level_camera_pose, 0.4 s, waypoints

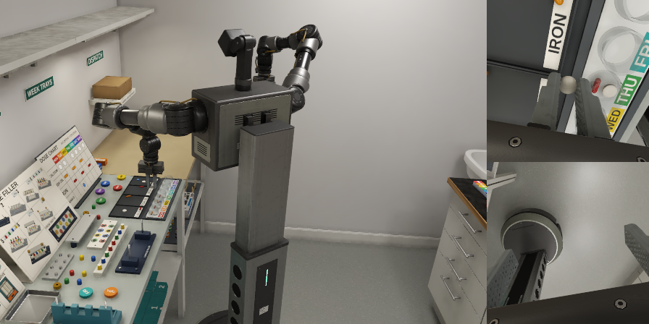R 131 644 2263, 0 100 0, 82 0 58, 110. L -383 976 1867, 0 100 0, 100 0 -6, 17. Base. Camera 1932, 2 41 91, 100 -5 0
R533661816500600500582500558110 L404744717500600500600500494017 B500500500

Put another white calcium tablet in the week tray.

L418745725500600500600500494013
